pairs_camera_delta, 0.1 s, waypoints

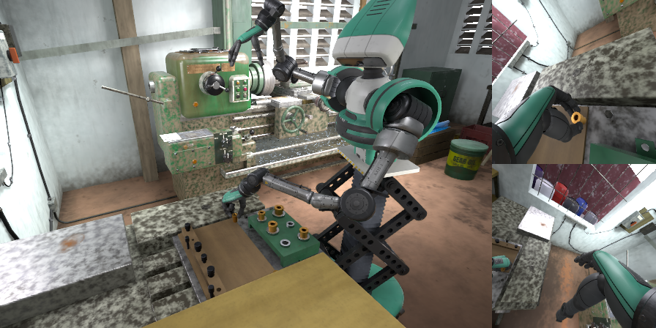R 4 -397 1103, 0 91 41, -99 5 -9, 96, tips 15 -12 123, 21 106 124, 4 106 125, -13 107 122, -28 104 102. L -43 196 1100, 1 91 41, 88 19 -44, 17, tips 15 -30 124, 24 -62 125, 6 -62 125, -10 -40 61, -21 -40 55. Base. Camera 683, -1 -91 -42

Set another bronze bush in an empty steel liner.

R: position x=+1 y=-1 z=+0 rotation rx=+0.2 ry=+0.1 rz=-0.2 | L: position x=+47 y=-22 z=-63 rotation rx=+0.4 ry=-0.2 rz=-0.2 grip=-15 thumb thumb_x=+2 thumb_y=-15 thumb_z=-5 index index_x=-2 index_y=+9 index_z=-3 middle middle_x=-1 middle_y=+8 middle_z=-4 ring ring_x=+0 ring_y=-1 ring_z=-3 little little_x=+0 little_y=-1 little_z=-2 | base forward=+0 left=+0 turn_left=+0.0
